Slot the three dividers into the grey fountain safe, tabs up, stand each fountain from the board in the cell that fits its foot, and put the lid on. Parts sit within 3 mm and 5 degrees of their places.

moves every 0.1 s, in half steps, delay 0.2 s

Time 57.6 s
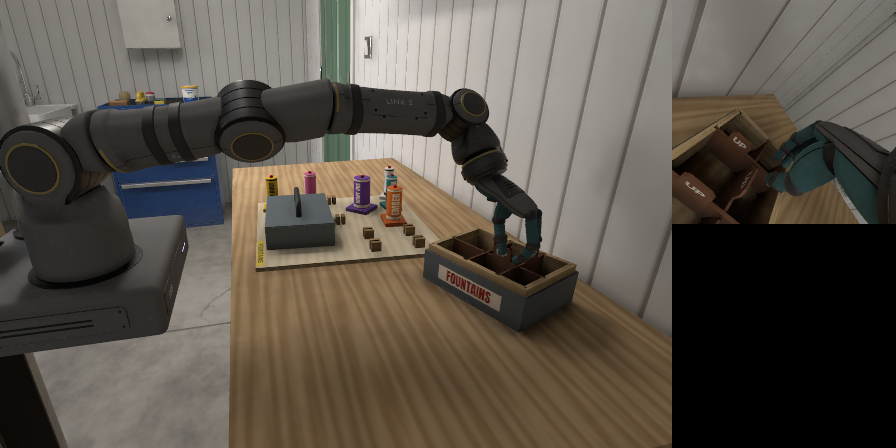C522 R565562386503600497551496414018t513524605i518554605m503554606e471516392

R442486580501478501500
R428490603501474501500
R414492620501468501500
R409494629501466501500
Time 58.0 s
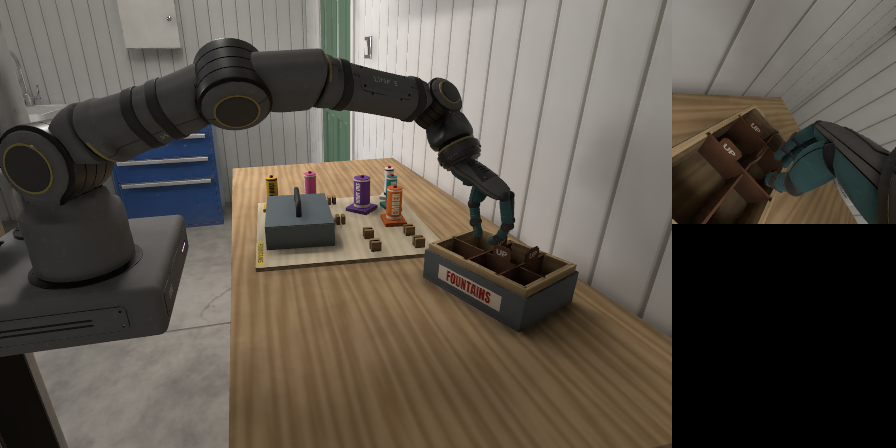C522 R557559397503600498559496419018t513524605i518554605m503554606e468503386

R406494629501466501500e470446510
R407494630501466501500e473458516
R407494630501466504500e479468522
R409494632501466504500e481474529
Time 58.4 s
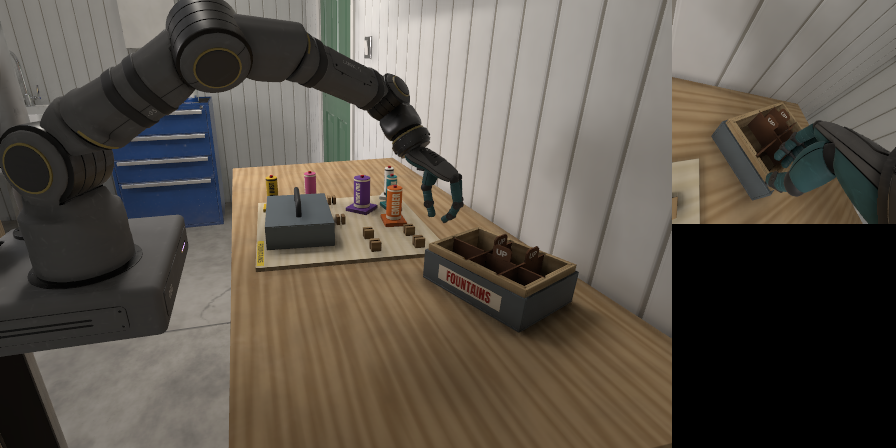C522 R543558417503600498573497431018t513524605i518554605m503554606e462492386

R409494632500466503500e484480534
R407494630501466501500
R409492629501466501500
R407492630501466501500
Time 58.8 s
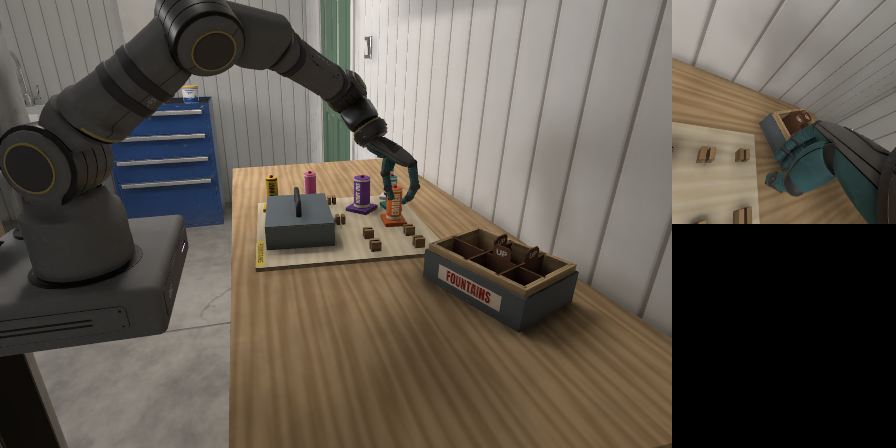C522 R529557438502600499584498446018t513524605i518554605m503554606e459487390

R409494629500466503500e492500551
R409494632500466503500e494508552
R409494632500464503500e495512557
R410494630501464501500e492516562
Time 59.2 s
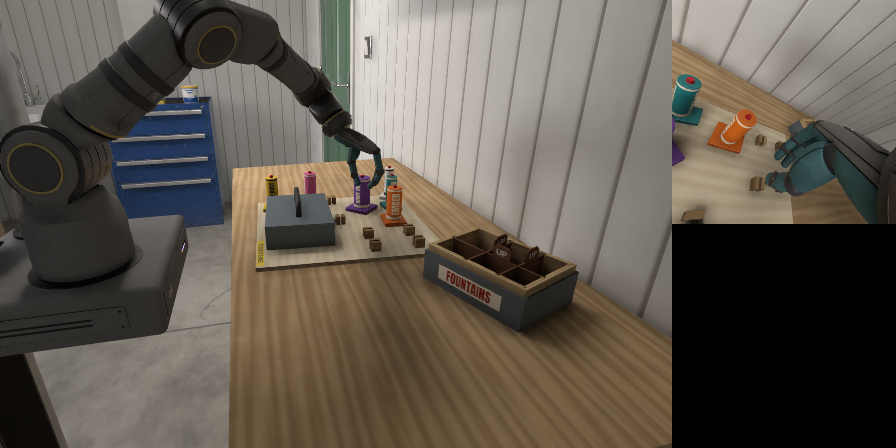C522 R514556459502600500593498463018t513524605i518554605m503554606e457485397

R409494629501466501500
R410494627501466501500
R413494622500468503500
R420494614501470501500
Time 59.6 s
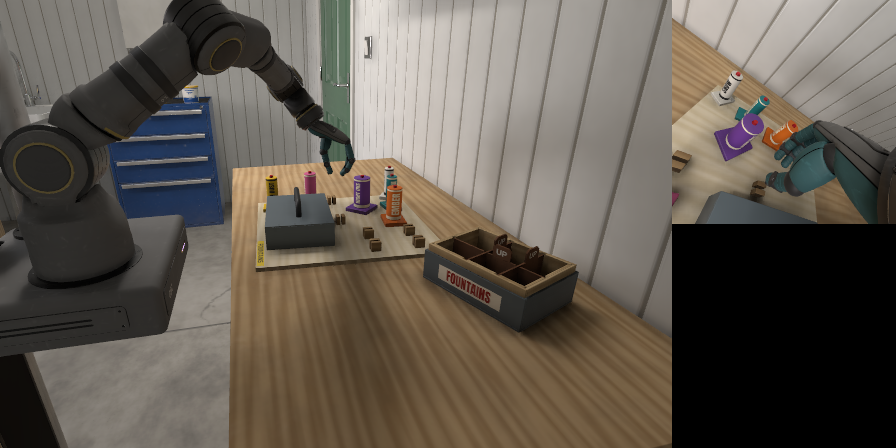C522 R500555480501600500598499481018t513524605i518554605m503554606e456487407

R434496592501476501500e484526557
R452496567501482501500
R471498539501488501500
hold
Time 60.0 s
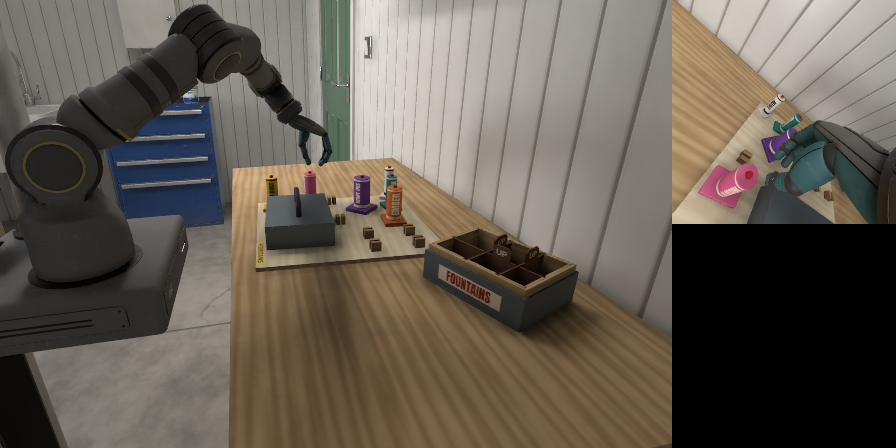C522 R487555498500600500600500497018t513524605i518554605m503554606e453491418

hold
hold
R501498499
hold
Rt500495500i500505500m500505500
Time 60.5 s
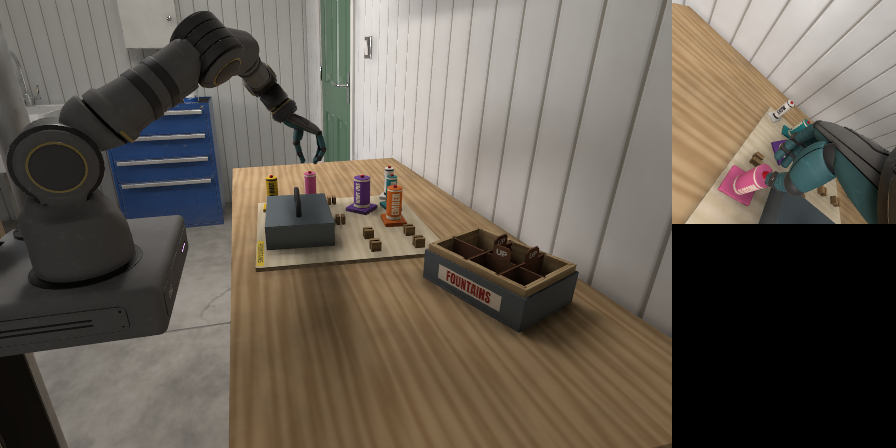C522 R484555502499600500600501501018t513524605i518554605m503554606e452493421

Rt500490500i500510500m500510500
Rt500488500i500512500m500512500
hold
hold
hold
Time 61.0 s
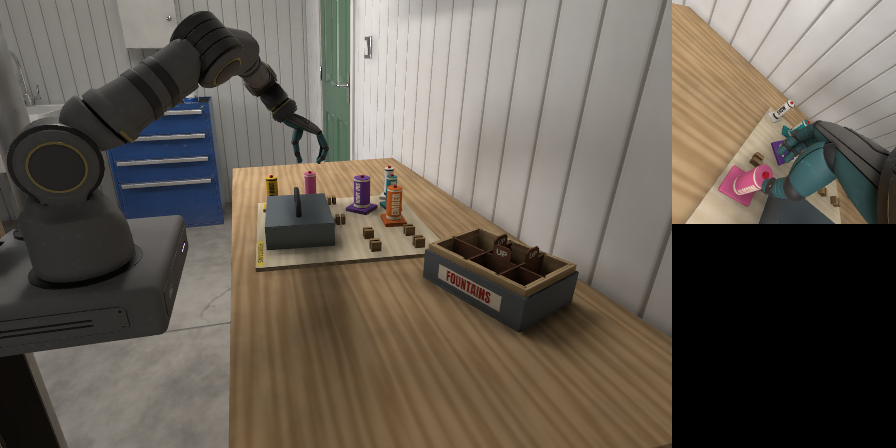C522 R484555502499600500600501501038t513515605i518565605m503565606e452493421

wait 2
R501508496
R503524494499500499500
R501540493
R503548494
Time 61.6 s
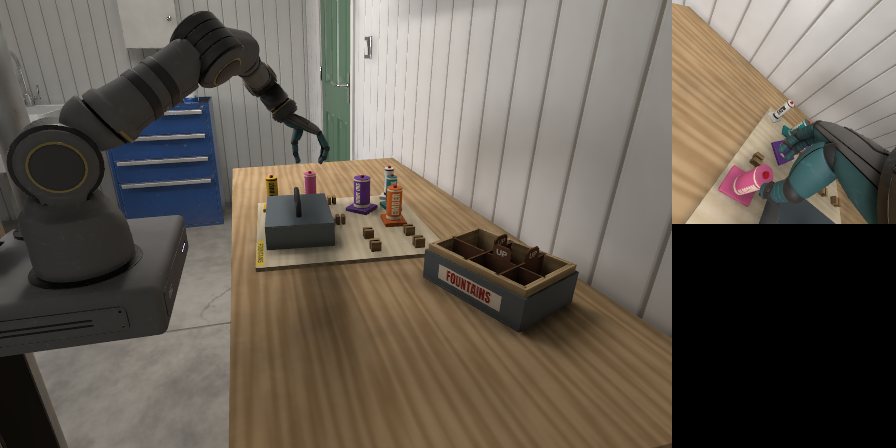C522 R484555502499600500600501501043t513512605i518567605m503567606e452493421

R501548496
R501544496
R500532497
R500518497
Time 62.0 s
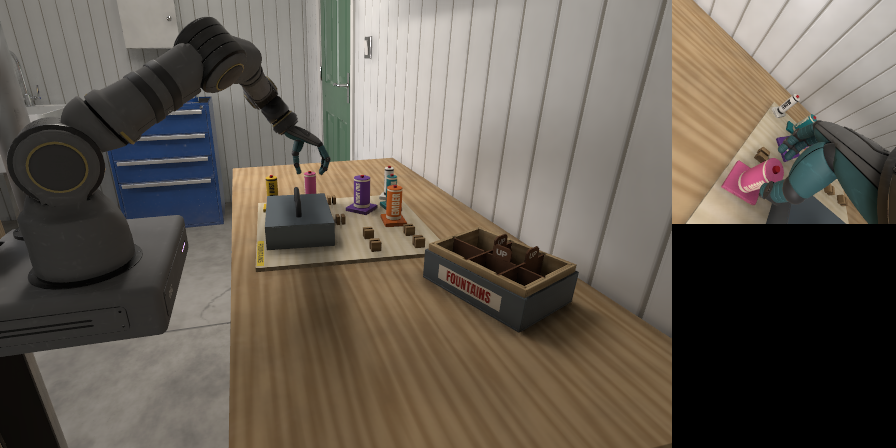C522 R485563501500600500600500501043t513512605i518567605m503567606e453495422

hold
hold
hold
hold
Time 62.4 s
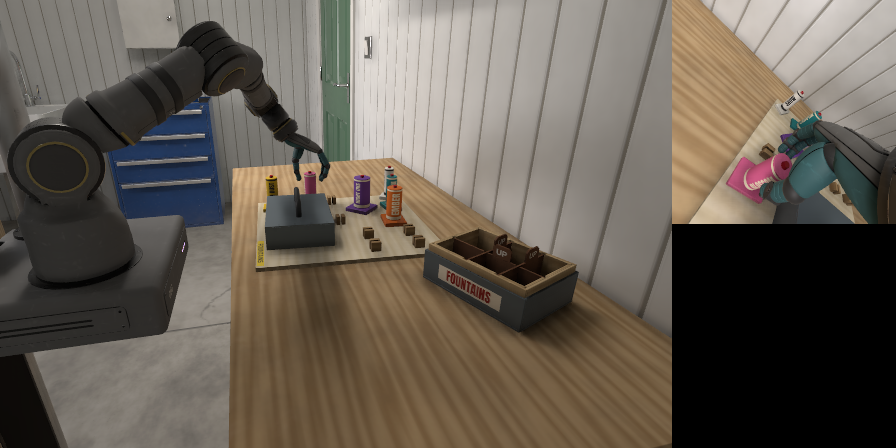C522 R485566501500600500600500501043t513512605i518567605m503567606e453496423

hold
hold
R503498497
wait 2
Rt500507500i500494500m500494500
Rt500513500i500489500m500488500
Rt500513500i500488500m500487500
Rt500504499i500498500m500499499
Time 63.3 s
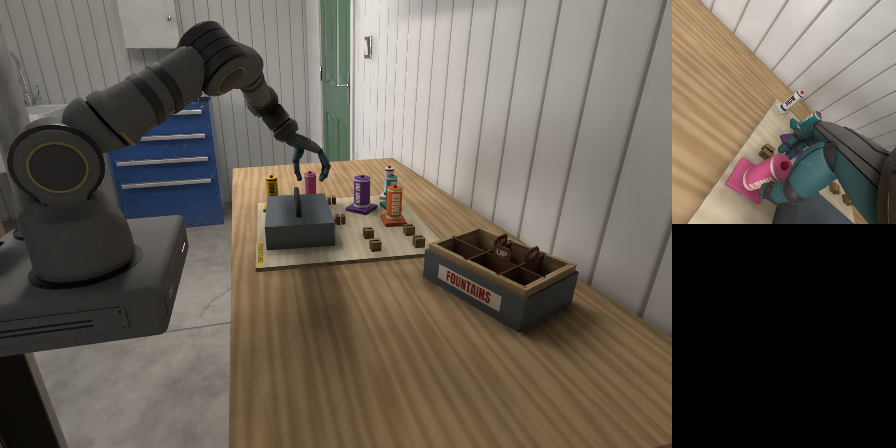C522 R485566501500600500600500501041t513513605i518566605m503566606e453496423

Rt501506498i500498499m500500499
hold
R500488497t500507499i499495499m500497499
R500468497t500505499
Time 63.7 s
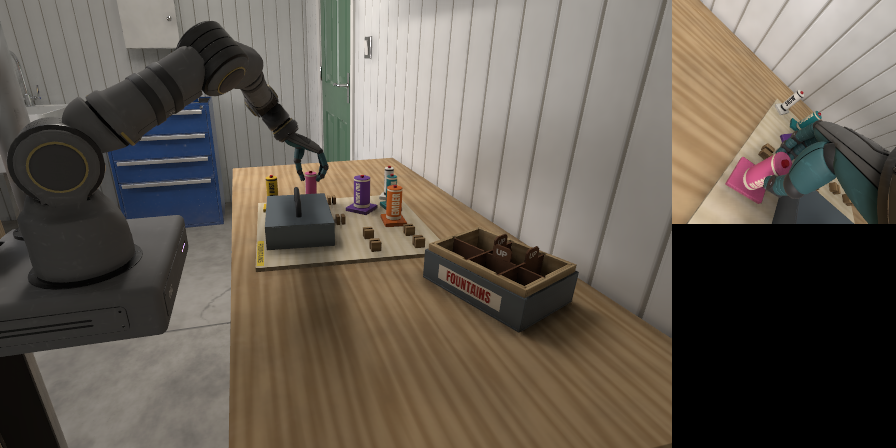C522 R485566501500600500600500501026t513521605i518559605m503559605e453496423

R500440497e496480487
R501412496e493472485
R511402483e494464469
R528404457501496499500e498454451
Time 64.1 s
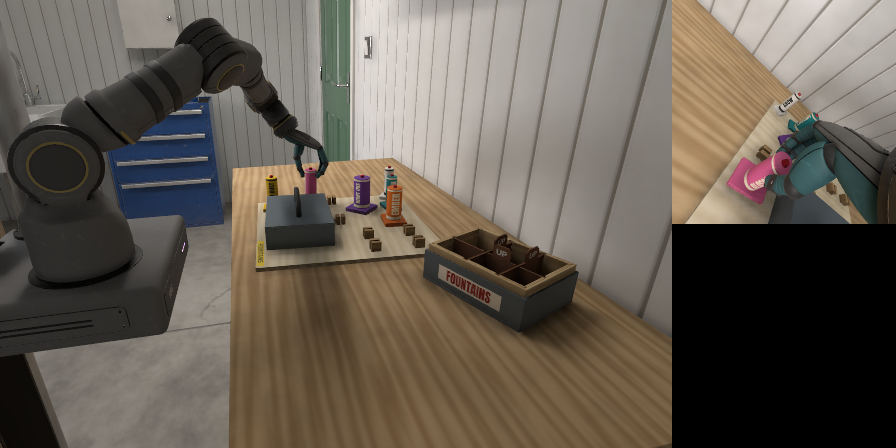C522 R485562501500600500600500501025t513521605i517559605m503558605e453494422

R547426429500492497500e505450426
R566456403499488496500e510450406
R576480387497488497500e508456399
R582494379497486497500e504462395
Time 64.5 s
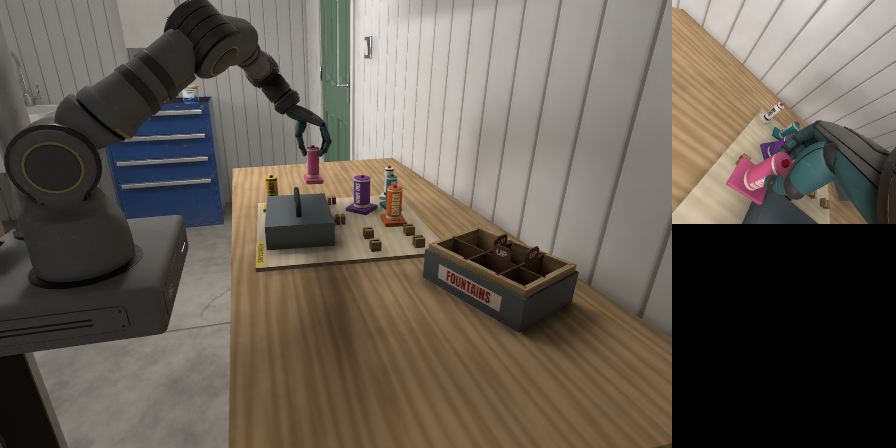C522 R488548496501600500600499503025t513521604i517559605m503558605e452488415

R583500377497486497500e498468398
R582500376499486496500e494474400
R582502376499486496500
R582502376499488496500
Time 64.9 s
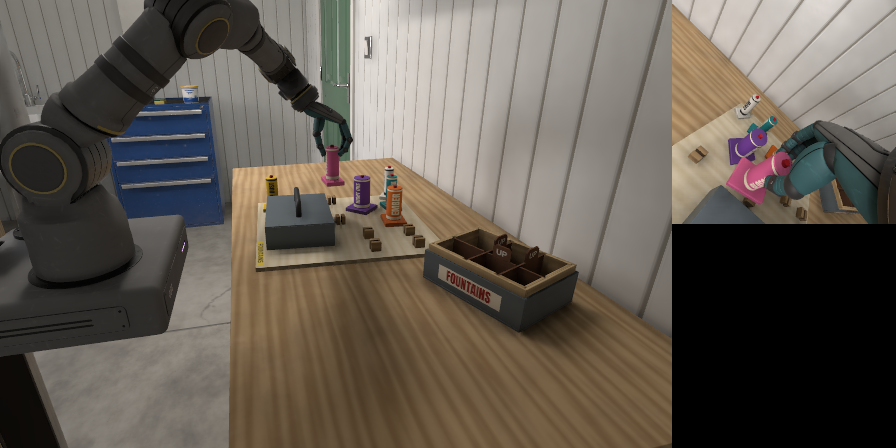C522 R500545478503600499599497510025t513521604i517559605m503558605e453481399

R584500376497486497500
R584502376497486497500e490500418
R584500376499486496500e495508419
R583502377499486496500e496516421
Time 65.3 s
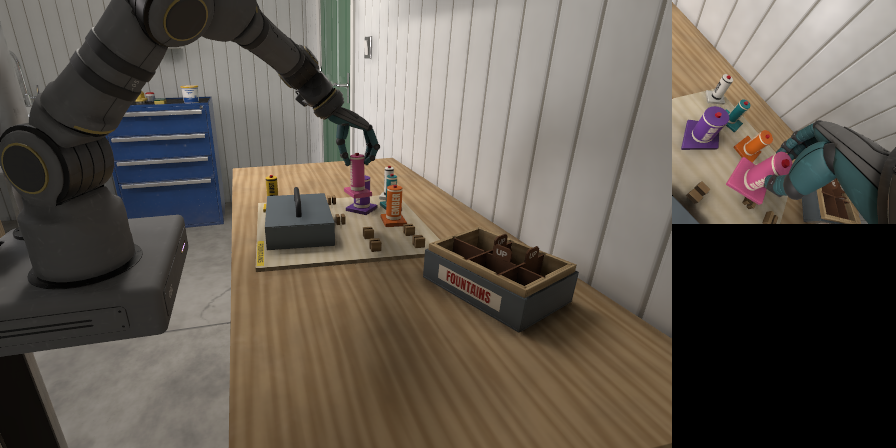C522 R513546458505600499598495518025t513521604i517559605m503558605e451478384

R583500377500488494500e497520425
R583502377499488496500
R582502376501488496500
R582502376500486497500
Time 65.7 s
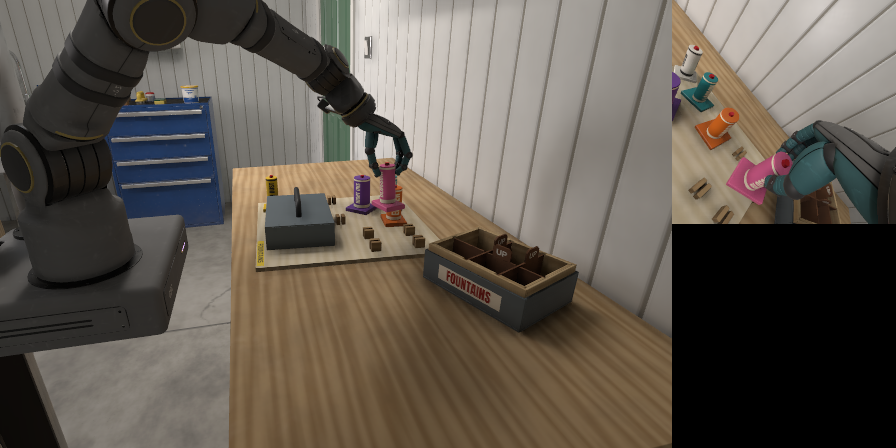C522 R527546439507600498596493526025t513521604i517559605m503558605e450480372

R582500379500486494500e509552433
R579500384499486496500
R569502397499488496500
R555502417500490497500
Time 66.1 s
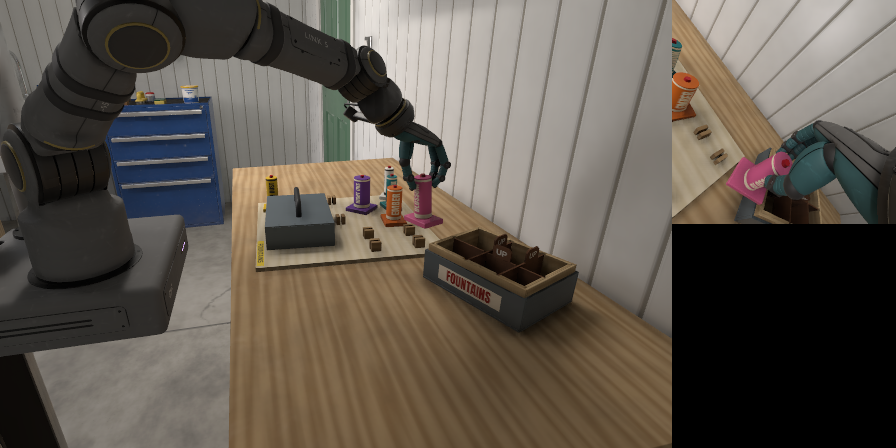C522 R540546419510600499594491532025t513521604i517559605m503558605e451486361

R536502443
R519500469
hold
hold
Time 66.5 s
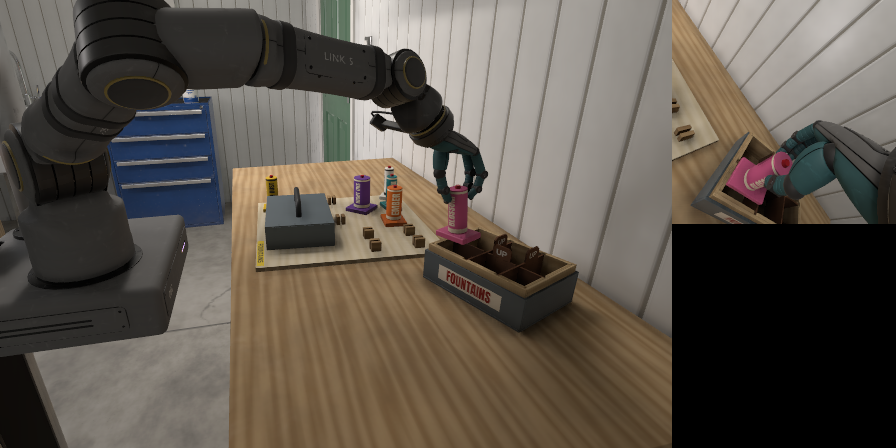C522 R549547405511599500592490538025t513521604i517559605m503558605e453494354

Rt499506499i500496499m500499500
hold
hold
hold
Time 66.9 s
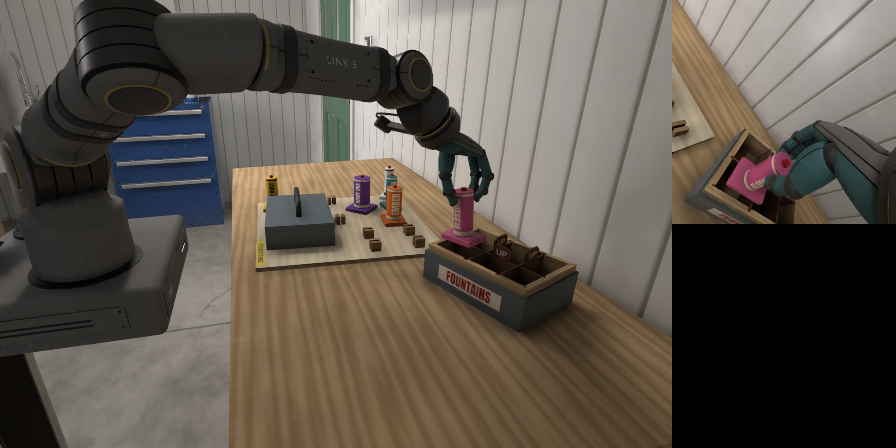C522 R550547403512599500592489538025t512521604i517559605m503558605e453495354

hold
R500500503
hold
hold
hold
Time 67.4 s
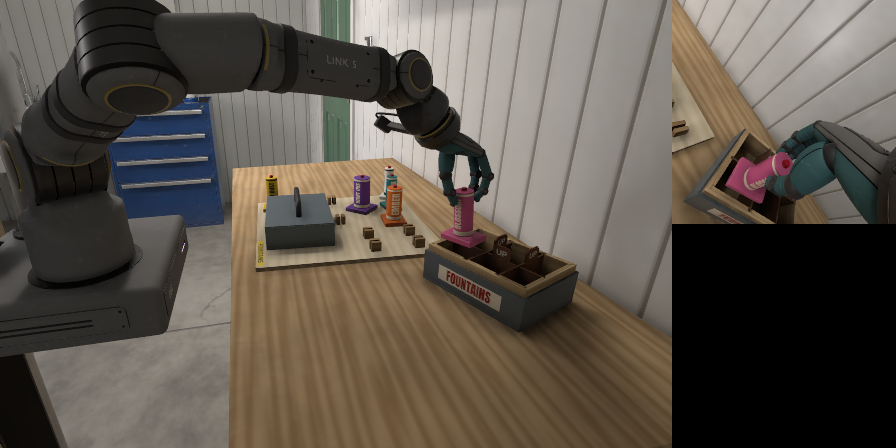C522 R550547403512599500592489538025t511521605i518558605m503558605e453495354

hold
R497502500500500497500t502506499
R496506501500502494500
R493508502501504493500
R494510503501504493500
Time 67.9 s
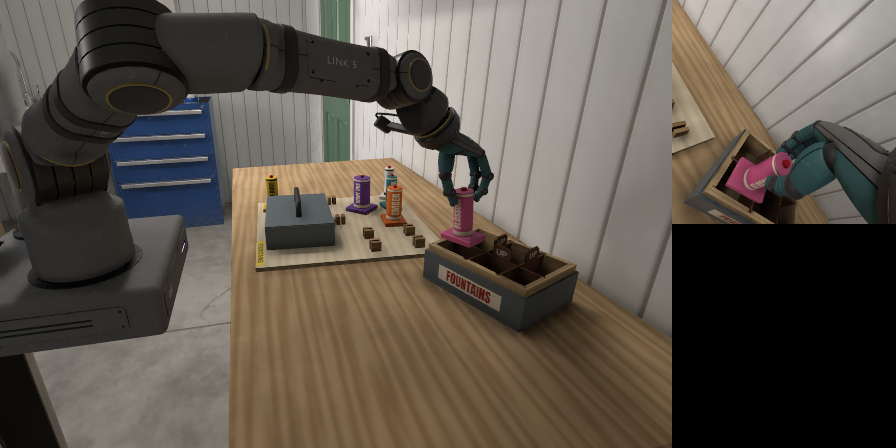C522 R550547404512599500592489538025t511521605i518559605m503558605e453495354

R496512501500504494500
R499512499
R497512500
R496510501
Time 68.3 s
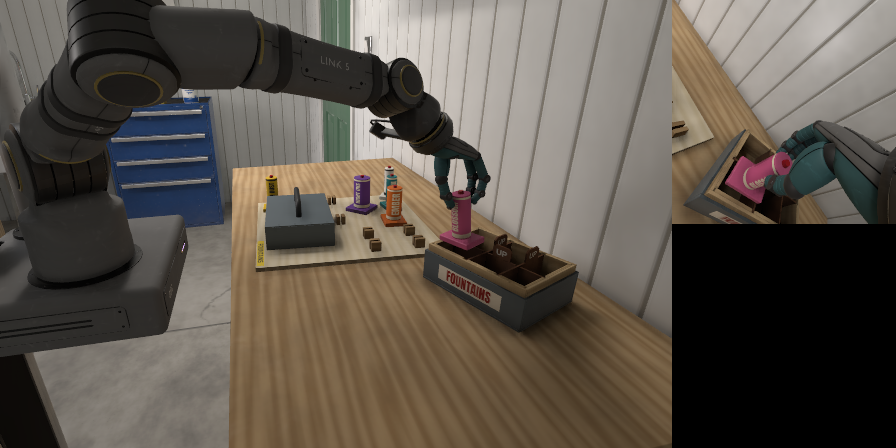C522 R550548404516599500592485537025t512521605i518559605m503558605e452493354

R493510502
R493512502
R496514499500500503500
R503518500502500507500
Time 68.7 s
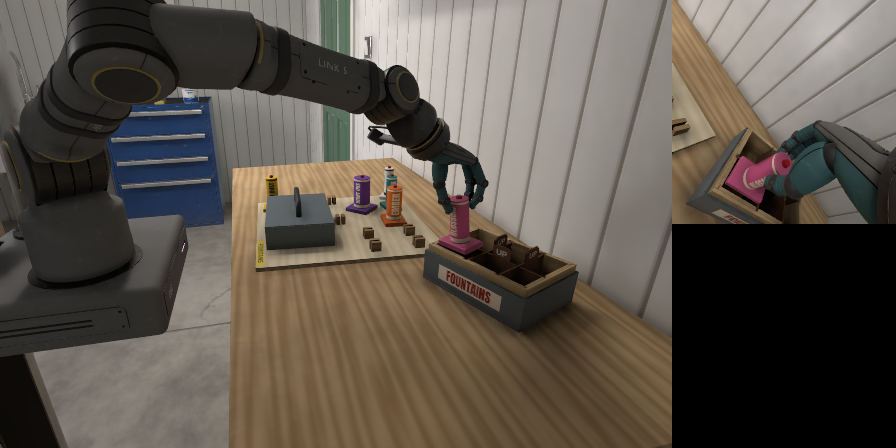C522 R549550404516599499592485536025t512521605i518559605m503558605e452492354

R513528498500500514500
R521540498502500521500e538552506
R518548498500500520500e537552508
R511550500
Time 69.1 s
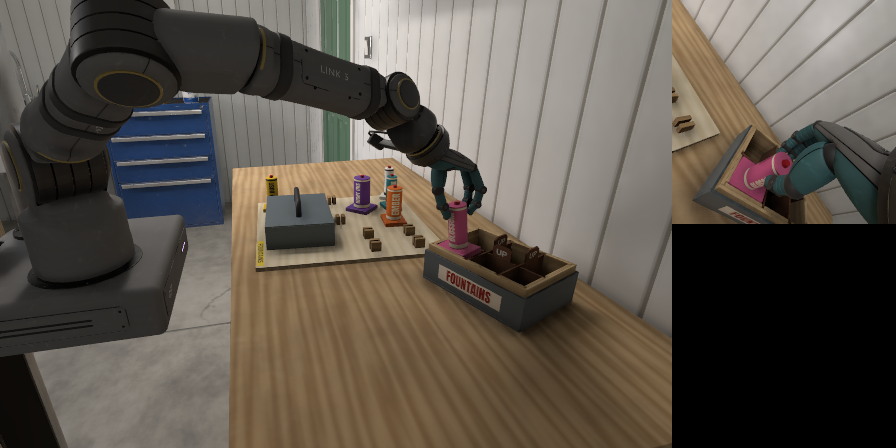C522 R549553404513599499593488536025t512521605i518559605m503558605e453494354

R503544500
R501536501
R500528500
R501520499
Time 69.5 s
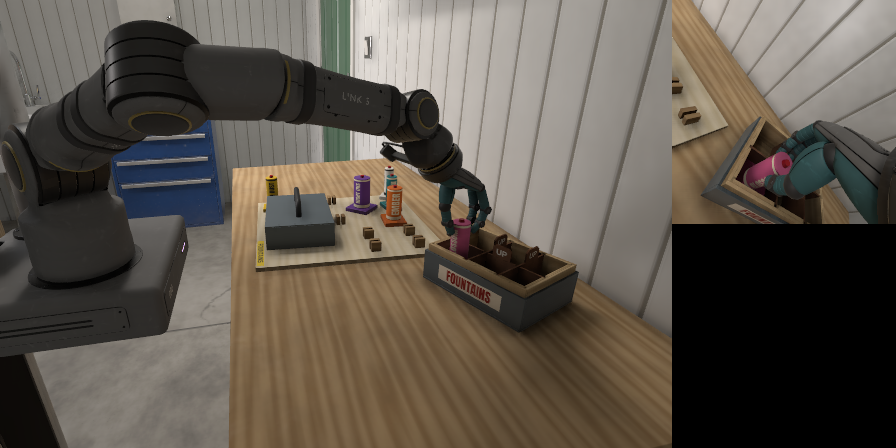C522 R551561404505600500593496536025t512521605i518559605m503558605e458501355

hold
R500504500
hold
hold
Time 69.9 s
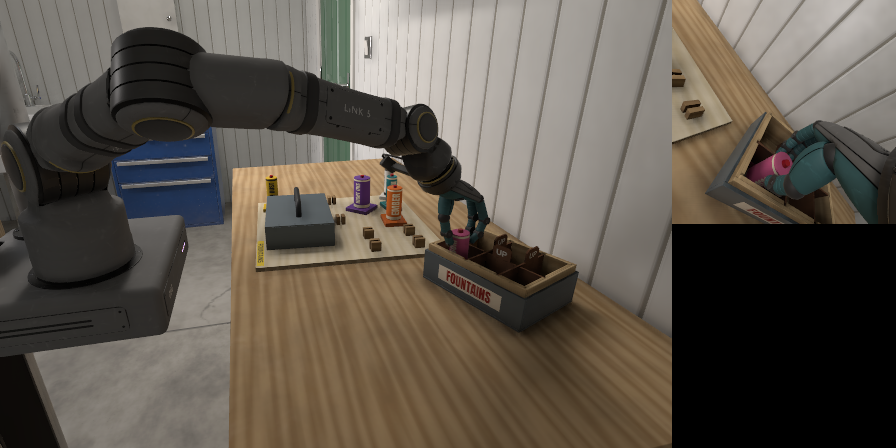C522 R551565404505600500593496536025t512521605i518559605m503558605e458502355

hold
Rt500503500i500498500m500499500
Rt500499500i500499500m500499500
Ri500501500m500501500
Rt500498500i500502500m500502500
Rt500498500i500503500m500503500
Rt500497500i500503500m500503500
Rt500495500i500503500m500504500
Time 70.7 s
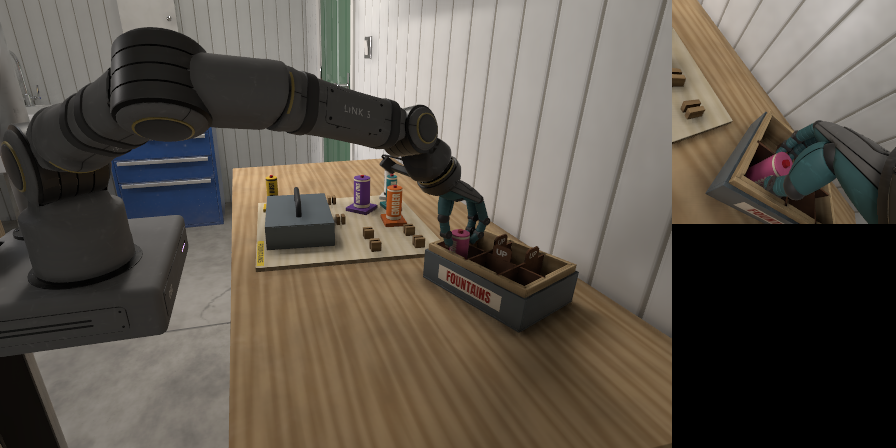C522 R551565404505600500593496536028t512520605i518560605m503559605e458502355

Ri500501500
Ri500501500
Rt501499500
R500492500
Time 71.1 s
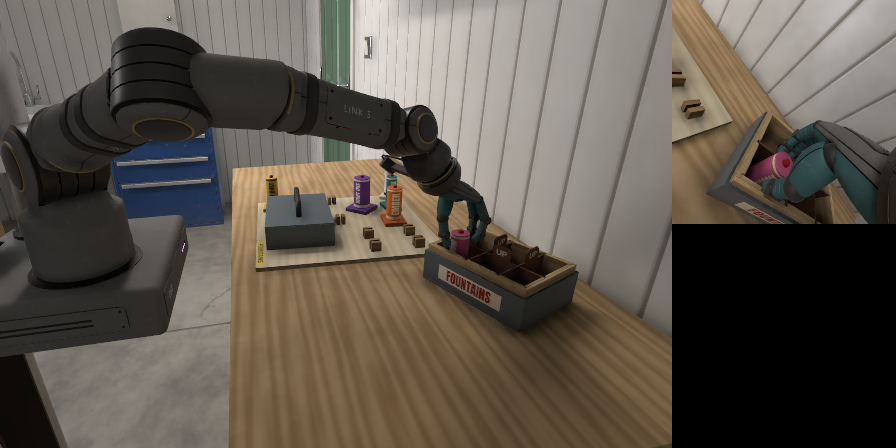C522 R551565404505600500593496536036t512515605i518563605m503564605e458502355

R500478500
R499460504
R495448514
R484450540500498500500
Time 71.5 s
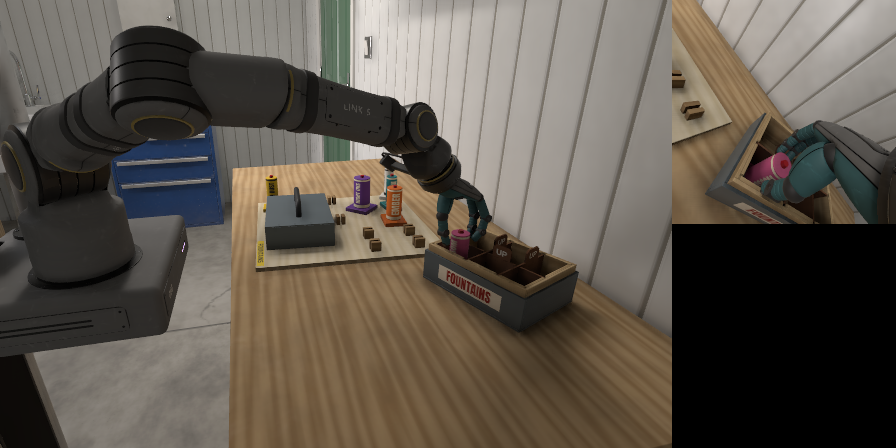C522 R551564404505600500593496536037t513514605i518564605m503564605e458501355

R469466578500494503500e500474525
R454482614500492503500e508474538
R446492637500490503500e512476551
R443496645500492503500e514476561
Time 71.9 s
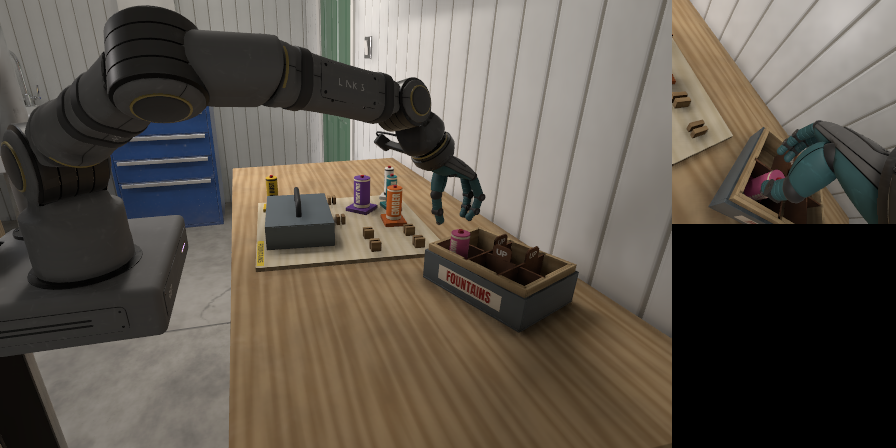C522 R548557411504600500593496537037t513514605i518564605m503564605e457497357

R441496647500490503500e515480568
R441496647500492503500e517486572
R441496647500490503500e517490575
R441496647500490503500e517496580
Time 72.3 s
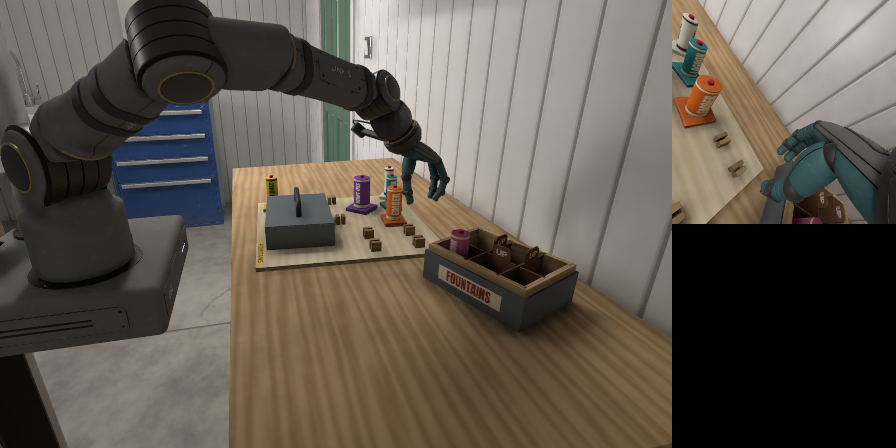C522 R539556434503600500591497542037t513514605i518564605m503564605e459494366

R441496647501490501500e517502583
R441496647501490501500e515508587
R440496645501492501500e513514593
R443496642500492503500e509518595
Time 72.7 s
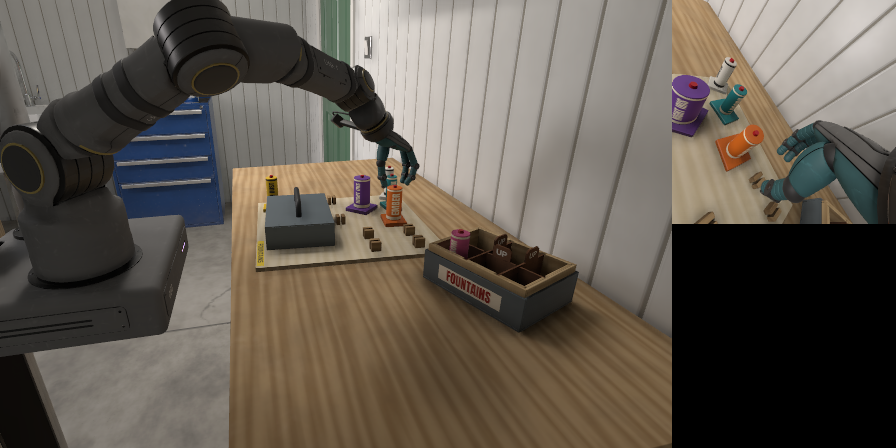C522 R530555458502600500588499547037t513514605i518564605m503564605e462492379

R444498635500492503500e504522596
R452496615501492501500e501522585
R462498591501494501500
R475498560
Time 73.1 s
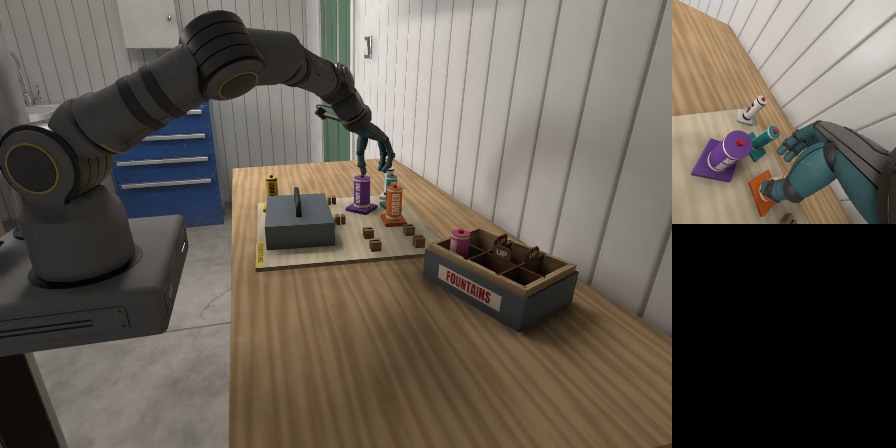C522 R521555480500600500586500551037t513514605i518564605m503564605e464495394

hold
hold
hold
hold
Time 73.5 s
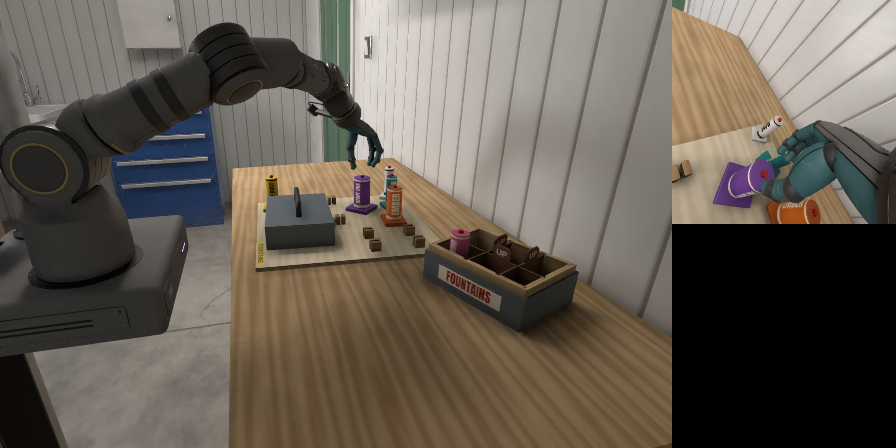C522 R517555490499600500585501552037t513514605i518564605m503564605e464498403

hold
hold
R500498497
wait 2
R500498497t500498500i500502500m501502500
Rt500492500i500508500m501508500
Rt500492500i500508500m500508500
Ri500506500
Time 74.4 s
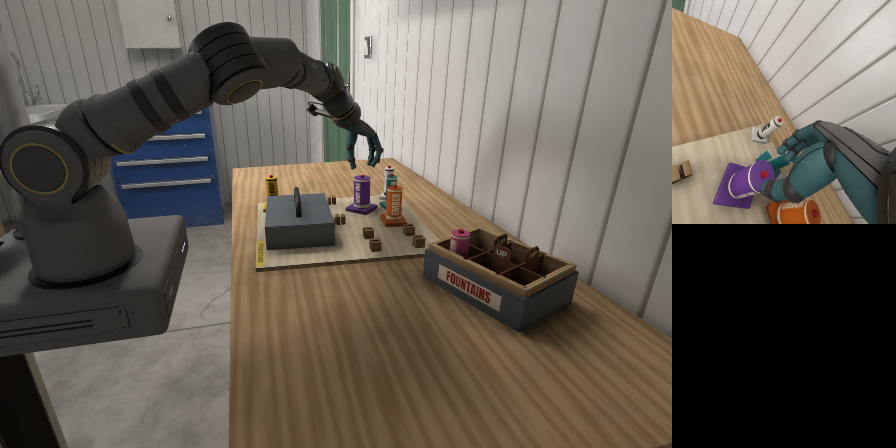C522 R517555490500600500585500552039t513514605i518565605m503565606e464498403

hold
hold
R501502499
R500514497
R500530497
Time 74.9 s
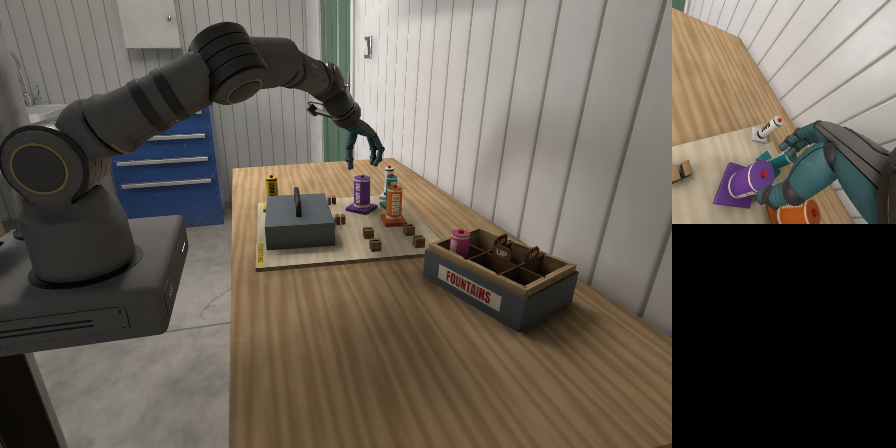C522 R517555490500600500585500552053t513506605i518572605m503572605e464498403

R499542496
R500548497
R500546497
R500540497
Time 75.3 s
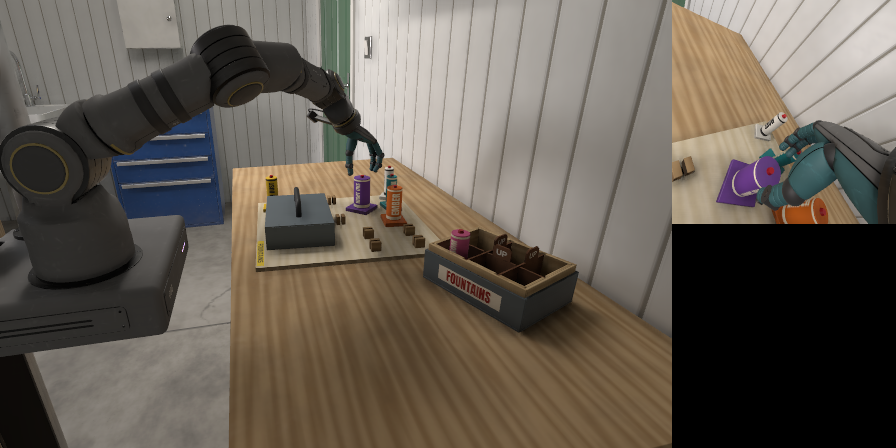C522 R517559490500600500585500552053t513506605i518572605m503572605e464498403

R500526497
hold
hold
hold
